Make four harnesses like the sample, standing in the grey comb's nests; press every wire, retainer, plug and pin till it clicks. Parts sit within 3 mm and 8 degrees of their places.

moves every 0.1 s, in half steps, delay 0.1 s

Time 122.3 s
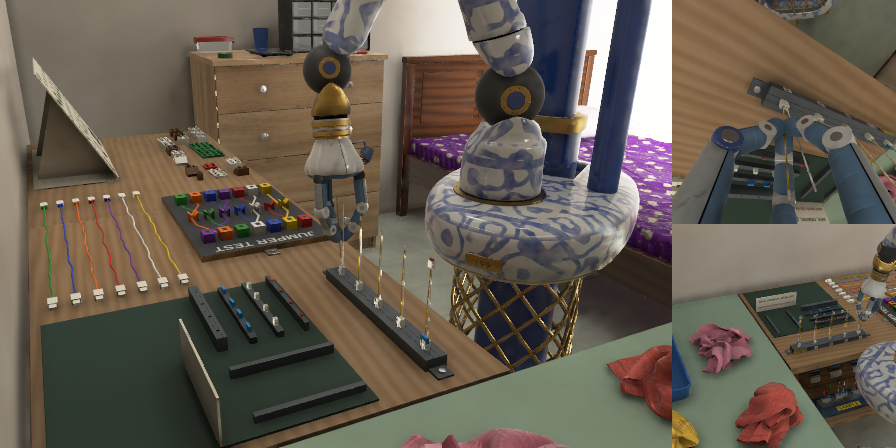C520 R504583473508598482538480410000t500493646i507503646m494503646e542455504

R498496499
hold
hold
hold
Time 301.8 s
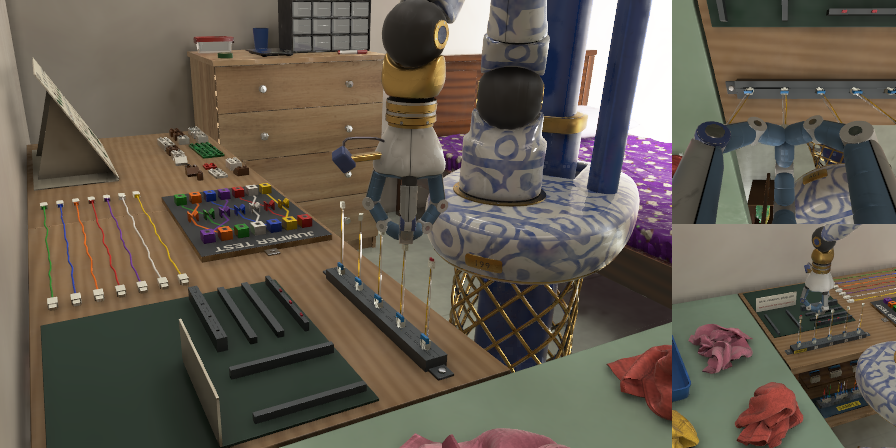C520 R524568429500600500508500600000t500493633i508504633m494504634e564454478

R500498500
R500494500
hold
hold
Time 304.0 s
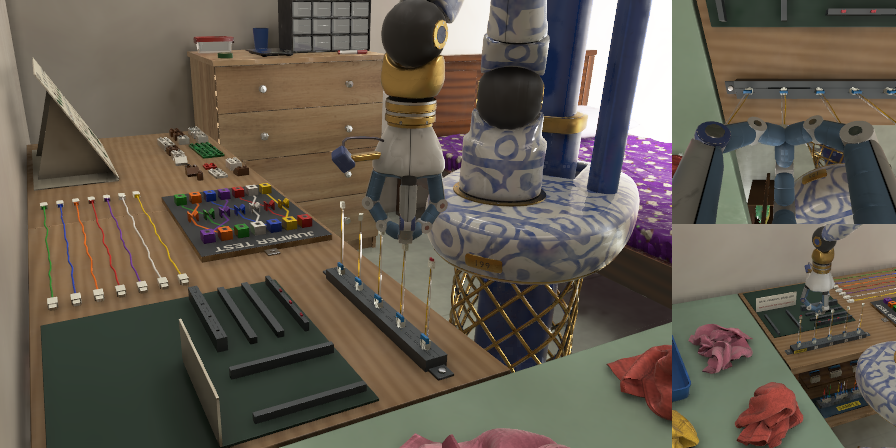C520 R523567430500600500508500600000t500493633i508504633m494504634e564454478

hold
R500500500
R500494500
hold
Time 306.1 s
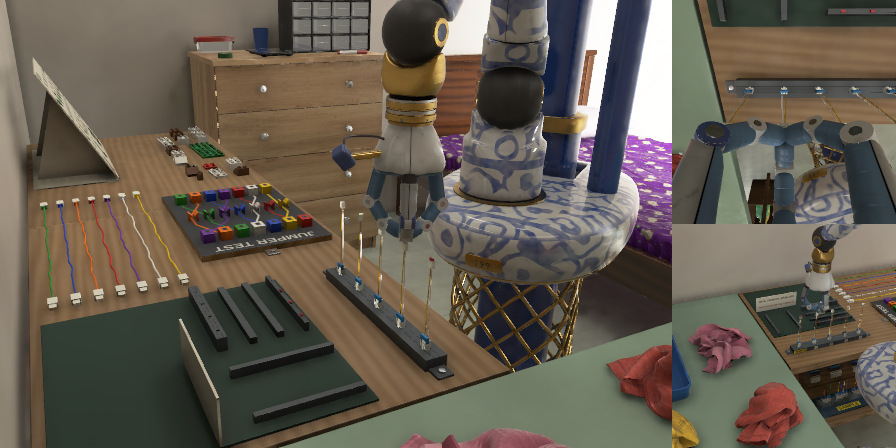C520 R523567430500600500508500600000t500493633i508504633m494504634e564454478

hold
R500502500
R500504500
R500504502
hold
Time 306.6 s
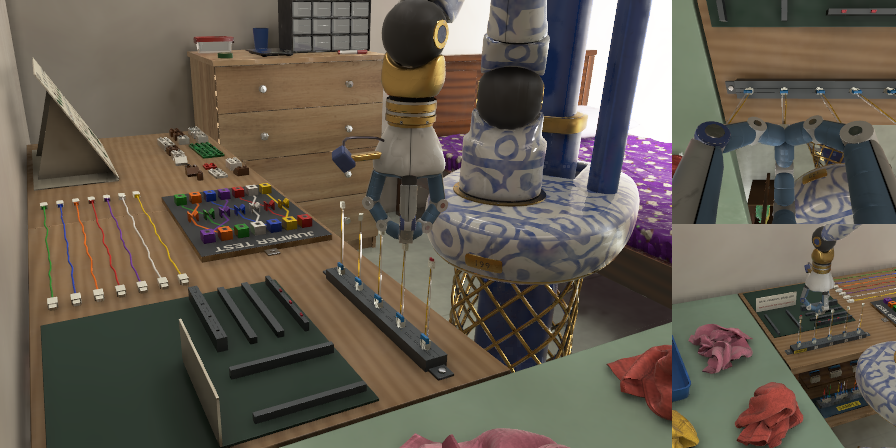C520 R523568430500600500508500600000t500493633i508504633m494504634e564454478

hold
hold
R500498500
R500494500
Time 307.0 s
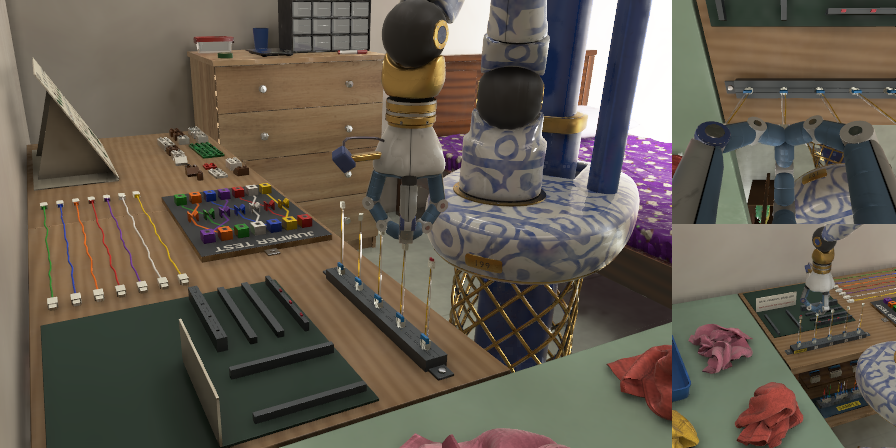C520 R524568430500600500508500600000t500493633i508504633m494504634e564454478

hold
hold
hold
hold
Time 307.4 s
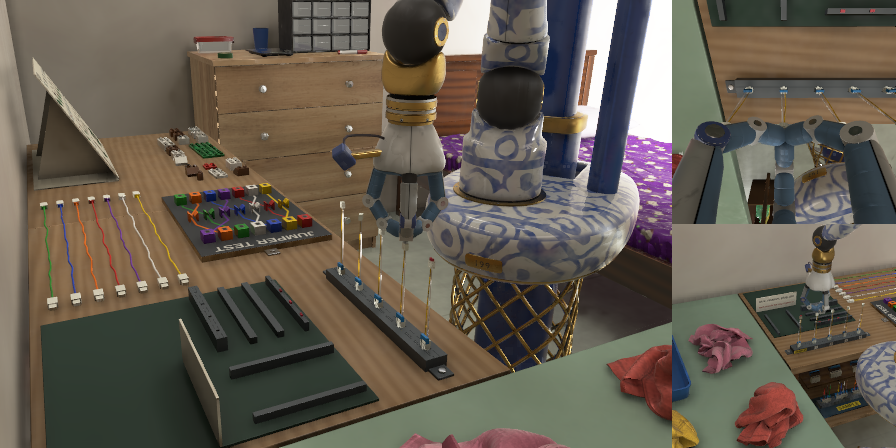C520 R524567430500600500508500600000t500493633i508504633m494504634e564454478

Ri495496497m504498498
hold
hold
Rm505497496
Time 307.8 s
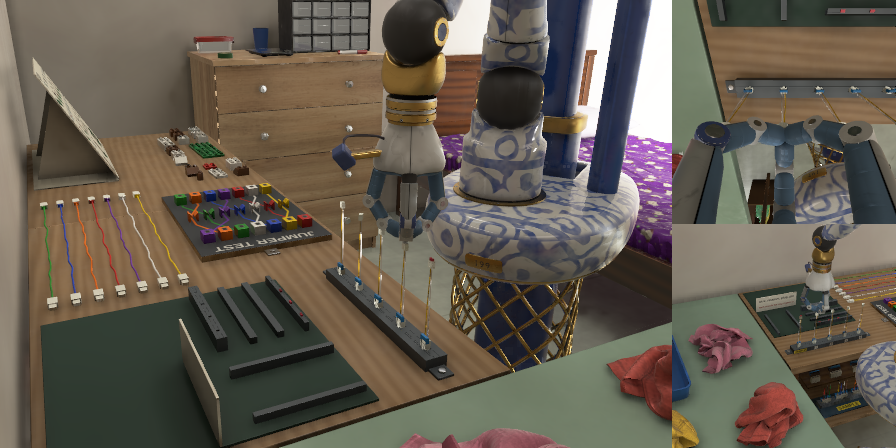C520 R524567430500600500508500600000t500493633i507504633m494504634e564454478

Ri496498497
hold
hold
hold
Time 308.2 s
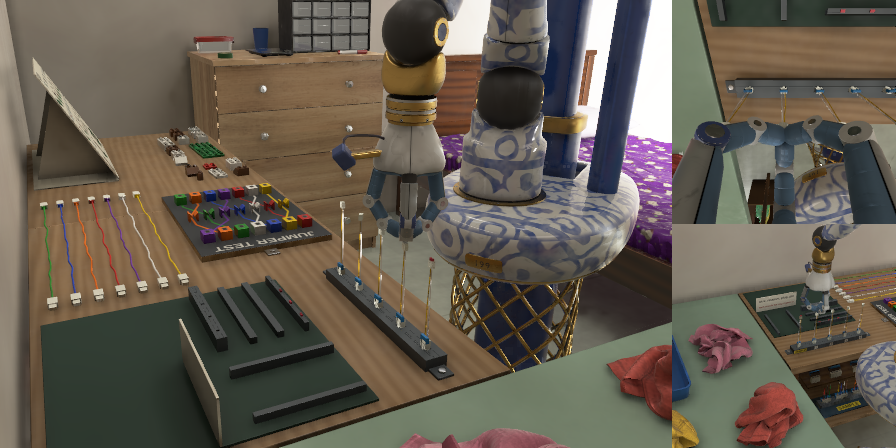C520 R524567430500600500508500600000t500493633i507504633m494504634e564454478

hold
R498502499
R498506499
hold
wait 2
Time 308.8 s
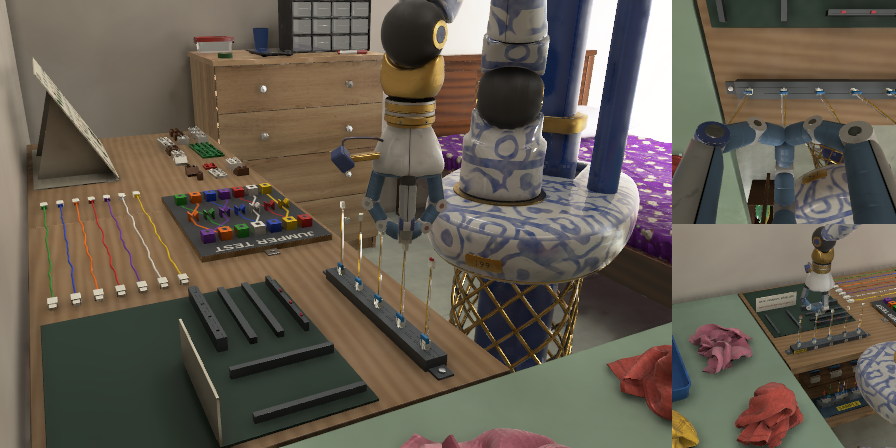C520 R523567430500600500508500600000t500493633i507504633m494504634e564454478

R500498500
R502496500
R502496500
hold
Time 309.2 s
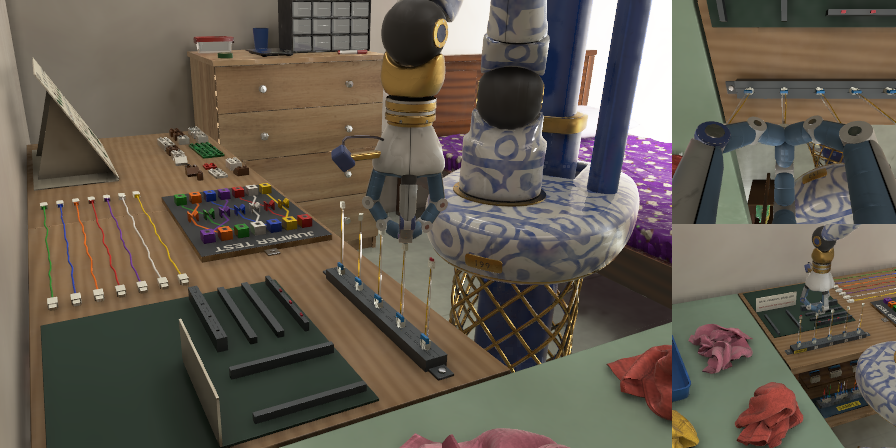C520 R523567429500600500508500600000t500493633i507504633m494504634e564454478

hold
hold
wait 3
R500502500
R502504500
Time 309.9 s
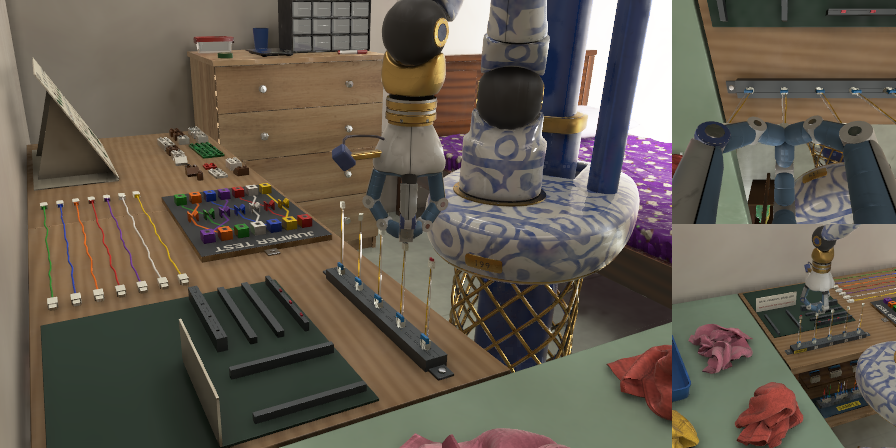C520 R524567429500600500508500600000t500493633i507504633m494504634e564454478

R502504500
hold
hold
hold
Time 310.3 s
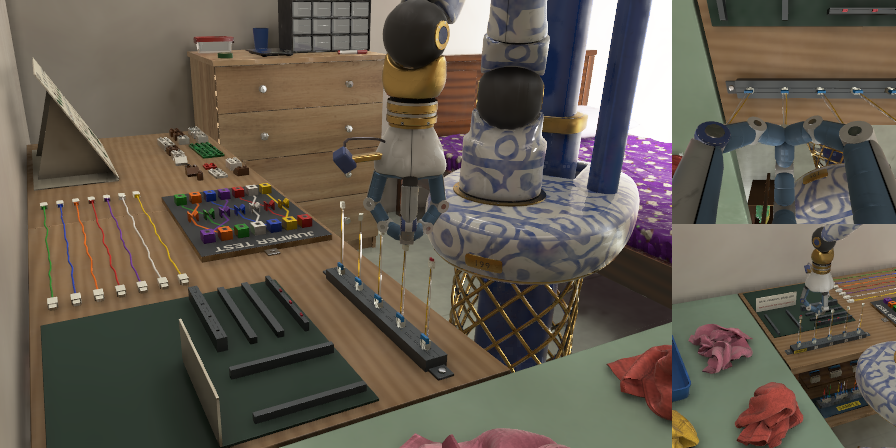C520 R524568429500600500508500600000t500493633i507504633m494504634e564454478

R500500500
R500502500
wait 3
R500502500
R500506500
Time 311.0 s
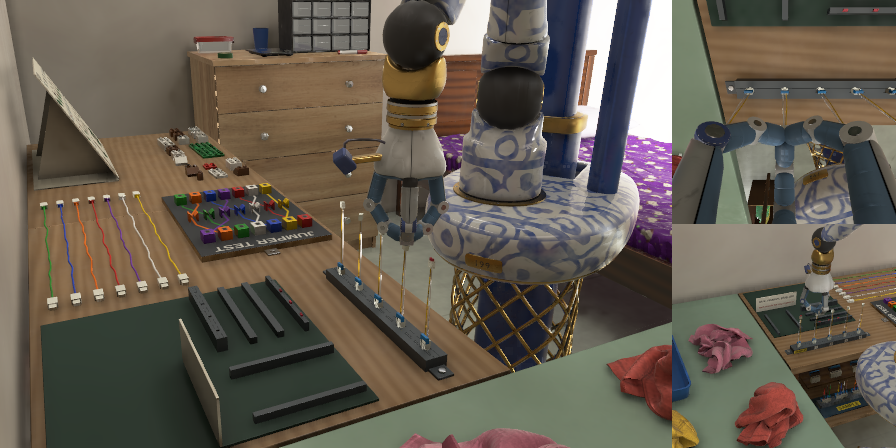C520 R524568429500600500508500600000t500493633i507504633m494504634e564454478

R500508500
R500508500
hold
hold
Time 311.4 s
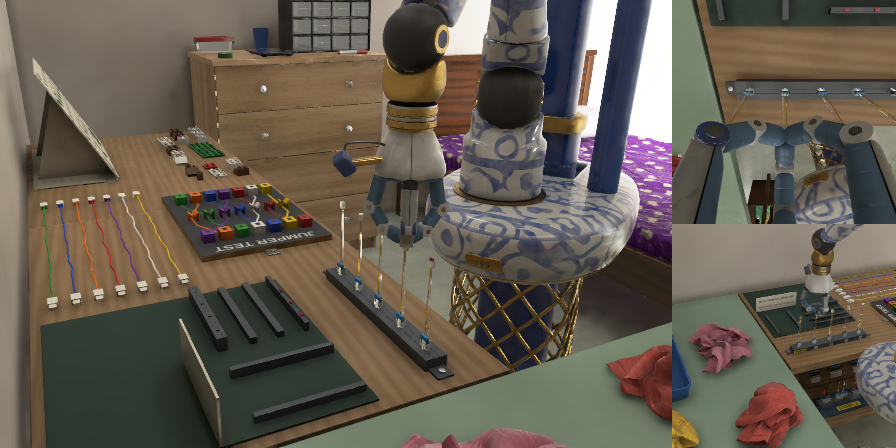C520 R524569429500600500508500600000t500493633i508505633m494504633e564454477

R498502500
R498500500t500502499i497498498m503497498
R500500500t500501499i499499499m501499499
Rt500499500i501500500m499500500
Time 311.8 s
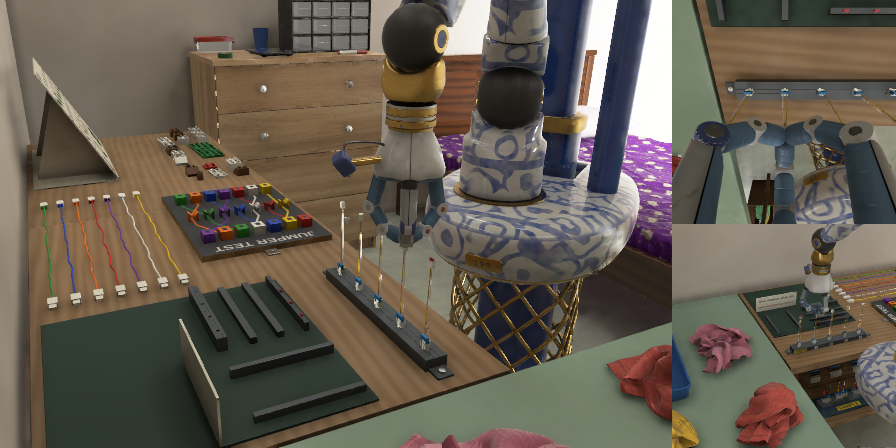C520 R524569429500600500508500600000t500493633i508504633m494504633e564454477

Rt500498500i501501500m499501500
Rt500496500i503502500m497502500
Rt500494499i505503499m495503499
Ri504502499
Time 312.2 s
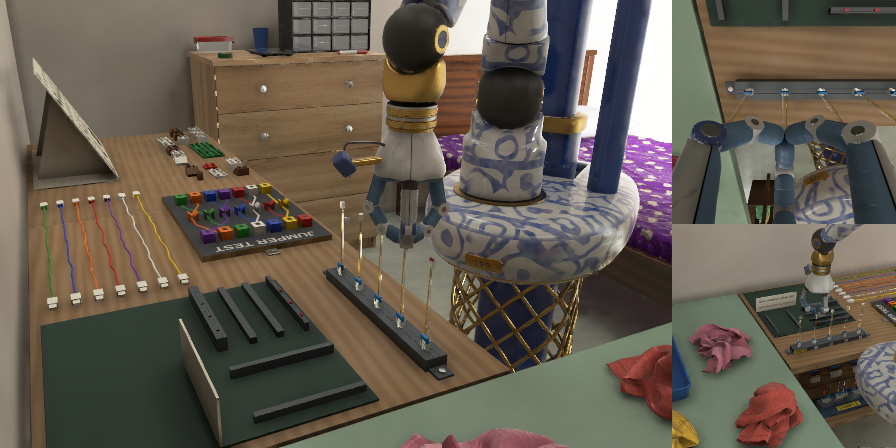C520 R524569429500600500508500600005t500490633i509506633m492505633e564454477

Ri502501500
hold
Rm499500500
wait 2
R478488513
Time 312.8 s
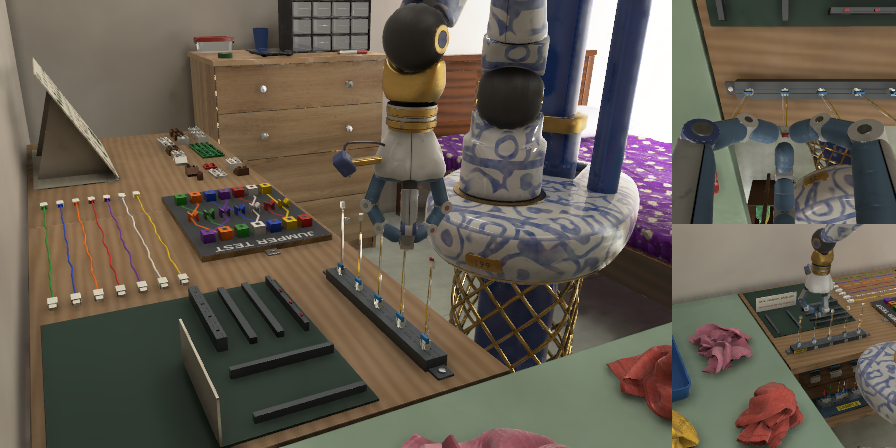C520 R524569429500600500508500600013t500486632i512507633m488507633e564454477

R454480525
R427490540
R411510550500502502500
R406530553
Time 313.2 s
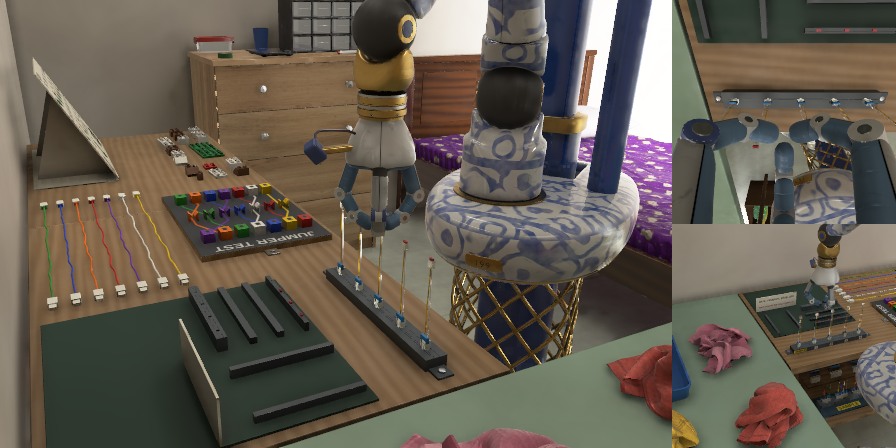C520 R513567435501600500508500600013t500486632i512507633m488507633e561454478

R409544550
R416562546500502502500
R424574542
R427580540
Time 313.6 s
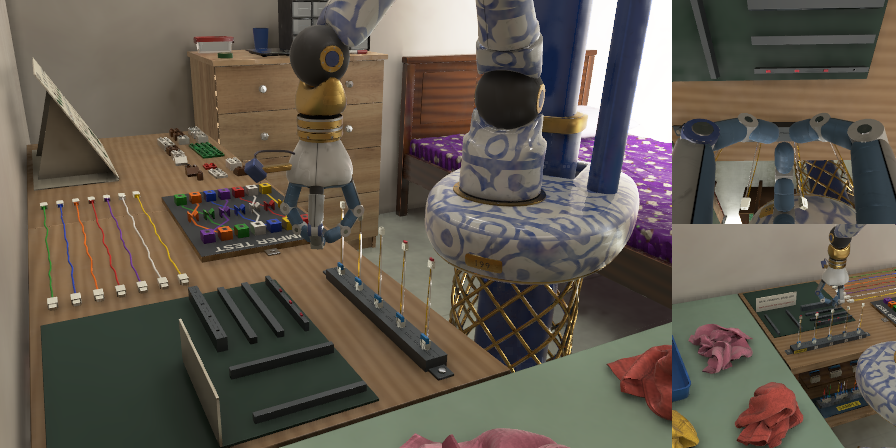C520 R495577446500600500510500600013t500486632i512507633m488507633e550459473

R433580538
R449574528
R467560518
R485536508
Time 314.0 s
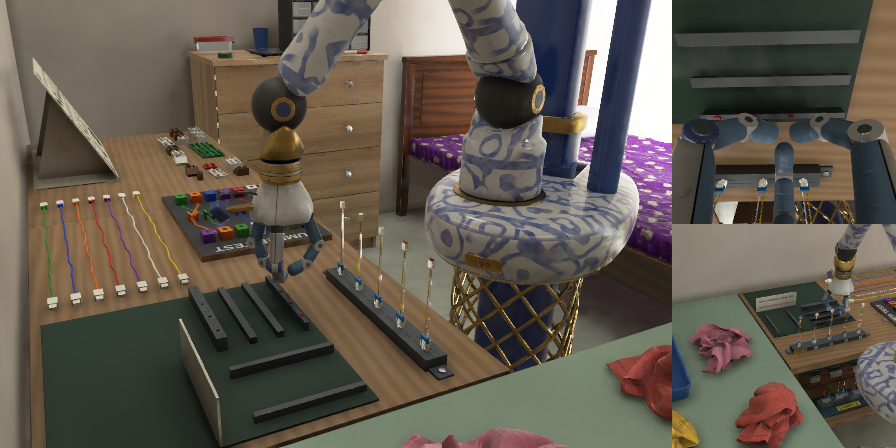C520 R482593453501600500510500600013t500486632i512507633m488507633e535469467

hold
R502502500500502500500
hold
R500500500
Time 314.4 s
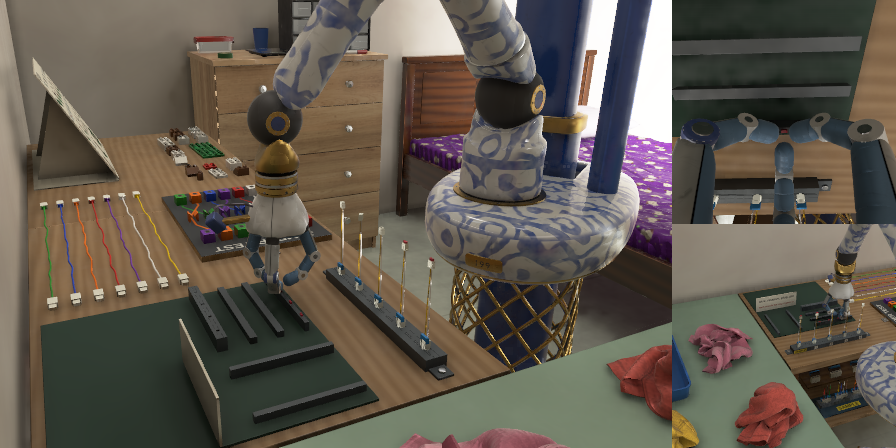C520 R481597453500600500511500599013t500486632i512507633m488507633e532472466

hold
R500506502500496500500
R500514502500494500500
hold
hold
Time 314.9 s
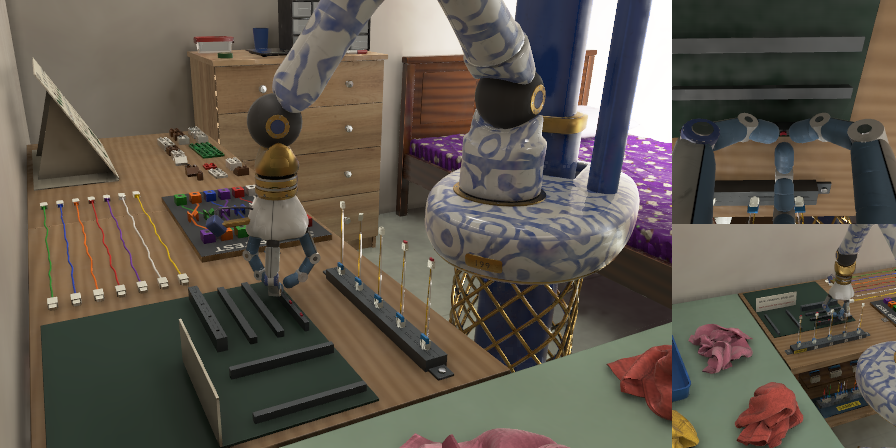C520 R481598454500600500509500600013t500486632i512507633m488507633e531472466

hold
R500500500
hold
R501498498
hold
R500500500
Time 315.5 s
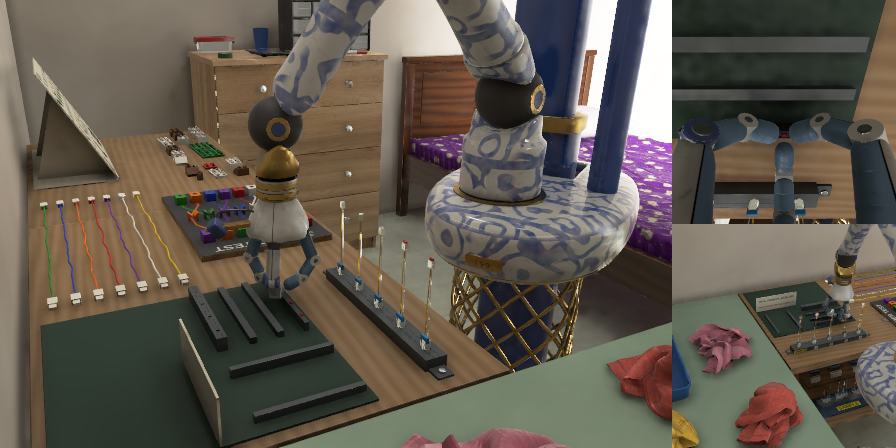C520 R481598453500600500508500600013t500486632i512507633m488507633e531473466

R500502500
R500502500
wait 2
R500498500
R500496500
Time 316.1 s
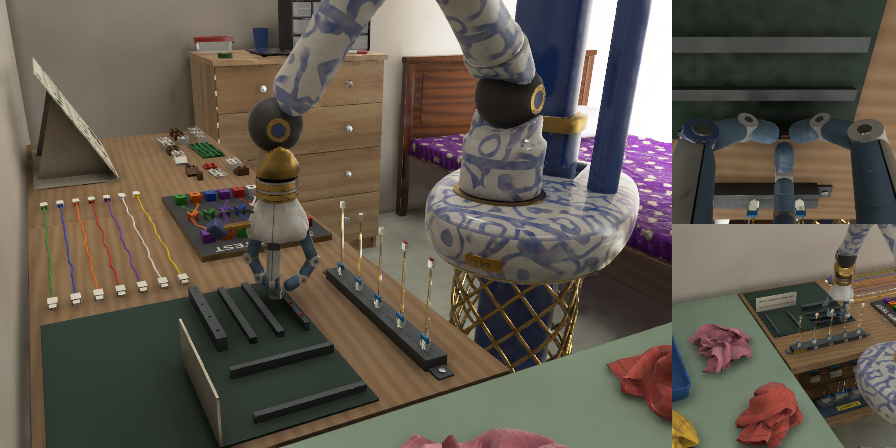C520 R481599453500600500508500600013t500486632i512507633m488507633e531473466

R500498500
R500502500
R500504500
hold
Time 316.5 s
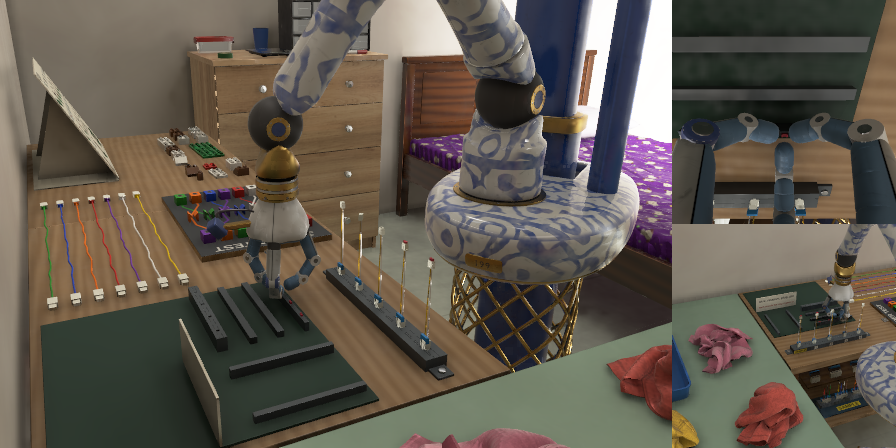C520 R481598453500600500508500600013t500486632i512507633m488507633e531473466

hold
hold
R500496502
hold
hold
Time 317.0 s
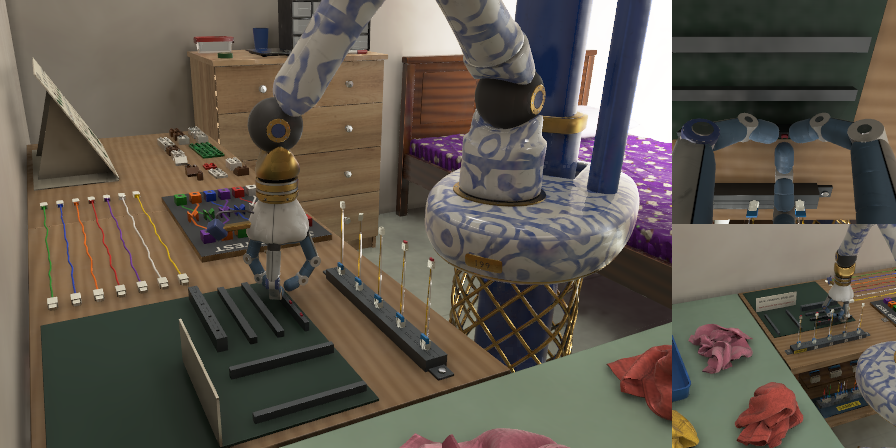C520 R481598453500600500508500600013t500486632i512507633m488507633e531473466

R500502500e494498508
Re494500508
hold
hold
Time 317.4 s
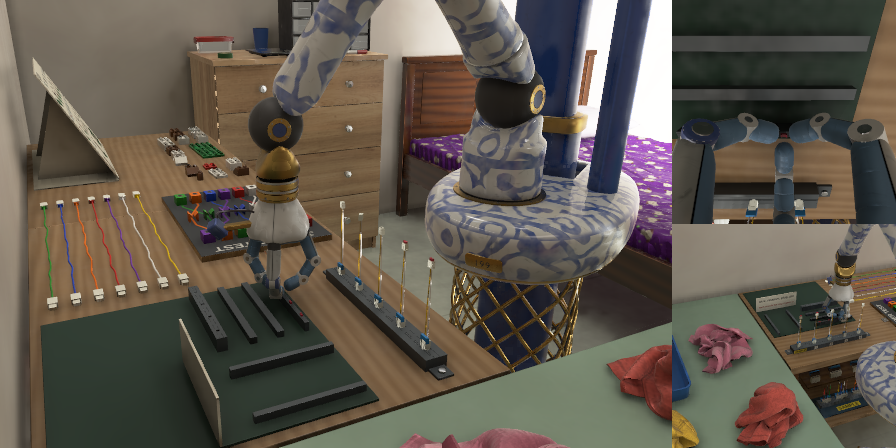C520 R481599454500600500508500600013t500486632i512507633m488507633e530472467

hold
R500498500
R500496500
R500498500
